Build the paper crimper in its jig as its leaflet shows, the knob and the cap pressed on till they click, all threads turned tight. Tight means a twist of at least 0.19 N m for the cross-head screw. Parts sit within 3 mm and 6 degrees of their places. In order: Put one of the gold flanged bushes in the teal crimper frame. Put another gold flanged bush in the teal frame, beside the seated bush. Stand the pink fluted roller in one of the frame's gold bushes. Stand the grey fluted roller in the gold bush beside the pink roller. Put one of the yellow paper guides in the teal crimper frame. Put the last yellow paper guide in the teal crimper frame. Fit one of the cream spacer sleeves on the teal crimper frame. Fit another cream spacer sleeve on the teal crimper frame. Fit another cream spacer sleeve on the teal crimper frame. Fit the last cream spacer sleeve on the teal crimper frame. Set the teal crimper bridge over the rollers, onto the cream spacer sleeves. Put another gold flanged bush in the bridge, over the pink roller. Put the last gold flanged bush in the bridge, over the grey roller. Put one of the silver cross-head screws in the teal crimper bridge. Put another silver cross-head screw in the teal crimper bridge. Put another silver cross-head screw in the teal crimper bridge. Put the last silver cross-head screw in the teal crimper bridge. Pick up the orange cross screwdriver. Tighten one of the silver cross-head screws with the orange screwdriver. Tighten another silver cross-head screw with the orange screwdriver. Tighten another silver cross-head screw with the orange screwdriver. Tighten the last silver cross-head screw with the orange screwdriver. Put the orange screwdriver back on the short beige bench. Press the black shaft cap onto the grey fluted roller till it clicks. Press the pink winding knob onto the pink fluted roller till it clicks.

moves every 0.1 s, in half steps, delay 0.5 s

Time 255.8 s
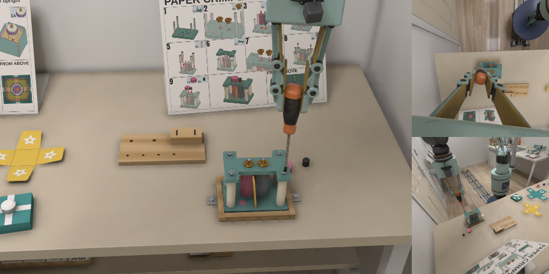C539 R534645458500600499404500527029e444520393

hold
R500502500
R499494502500494500500
R499492502500466500500
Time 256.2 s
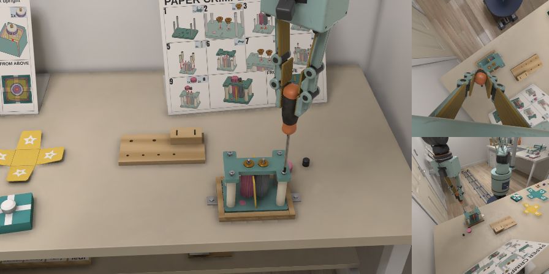C539 R534645458500600500424500566029e444520393

R499494502500436500500
R499498502500418500500
R499500502500414500500
R497498501500414500500
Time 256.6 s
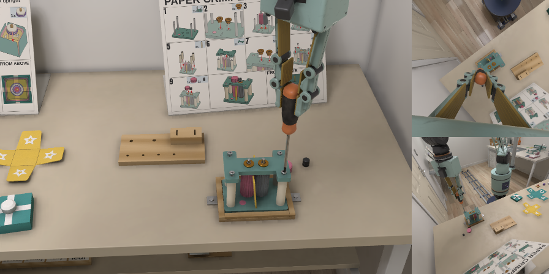C539 R534645458500600500424500565029e444520393

R497500501500416500500
R497500501500416500500
R497500501500416500500
R498500499499416502500
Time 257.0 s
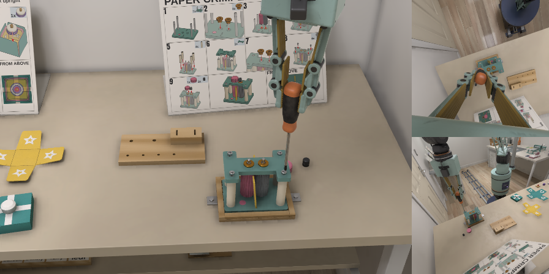C539 R534644459500600500403500525029e444520393

R498500499499414502500
R498500499500414500500
R498498499500414500500
R498498499500416500500
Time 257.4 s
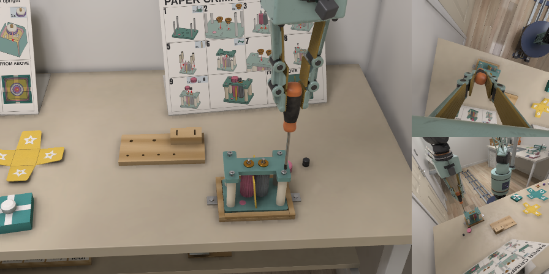C539 R533644459501600500406500465029e444520393

R498500499500416500500
R499500497500414500500
R499500497500414500500
R501500498500416500500
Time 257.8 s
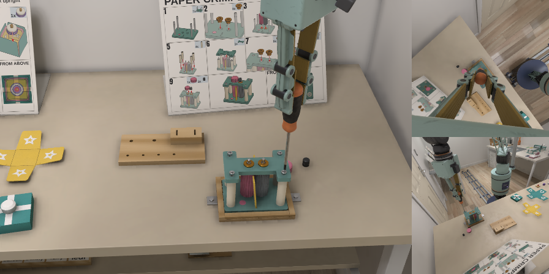C539 R533644459500600500444500417029e443519393

R501500498500416500500
R501498498500414500500
R499500497500414500500
R499500497500416500500
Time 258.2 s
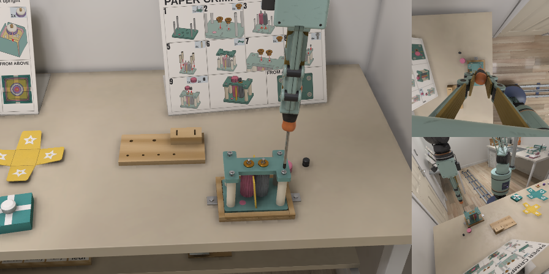C539 R533644458500600500503500400029e443519392

R501500498500416500500
R503500499500414500500
R503500499498414499500
R501500498498414499500
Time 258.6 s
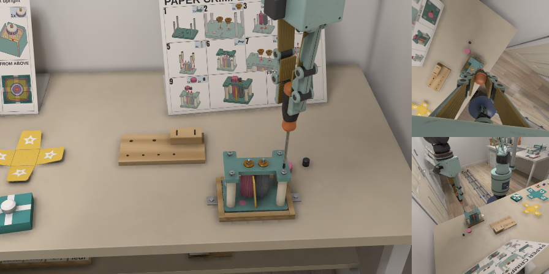C539 R533644458500600500560500420029e443519392

R501498498500416500500
R503498499500416500500
R503500499500416500500
R502500501500414500500
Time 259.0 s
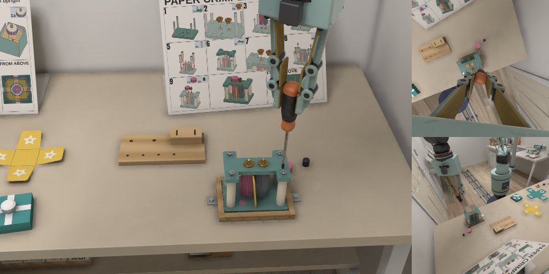C539 R533644458500600500595500469029e443519392

R502504501500422500500
R502512501500438500500
R500518500500472500500
R500512500500524500500
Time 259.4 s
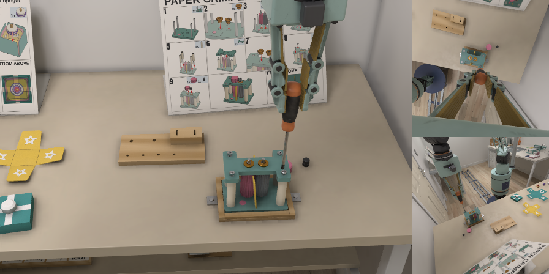C539 R533644457500600500596500529029e444519392

R498512499500566500500
R498512499500584500500
R498512499500586500500
R497512501500586500500
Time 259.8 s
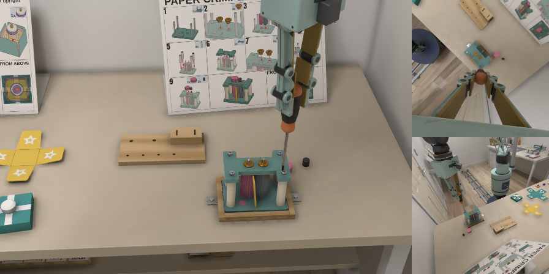C539 R534645458500600500570500572029e444520392

R499512502499586502500
R497512501500586500500
R497512501500586500500
R497512501500586500500
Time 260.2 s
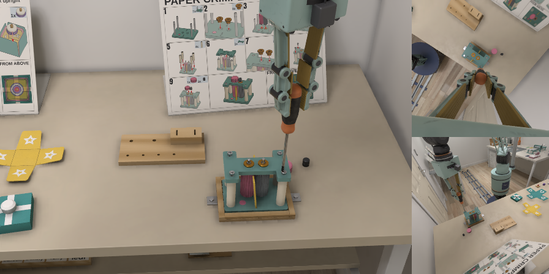C539 R533645457501600500594499535029e444519392

R499512502501586503500
R499512502501586503500
R499512502502588501500
R498512503500586500500
